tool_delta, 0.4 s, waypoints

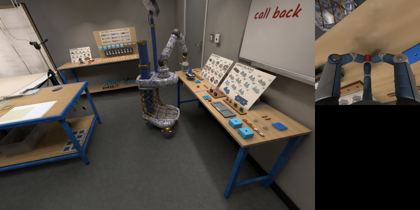R 331 638 1842, 0 100 0, 77 0 64, 12, tips 0 -15 133, 14 8 133, -10 5 131. Base. Camera 1392, -5 53 85, 100 9 0

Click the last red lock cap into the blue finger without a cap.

R500501527500500500497t500502499i498496498m500501500 B500500500
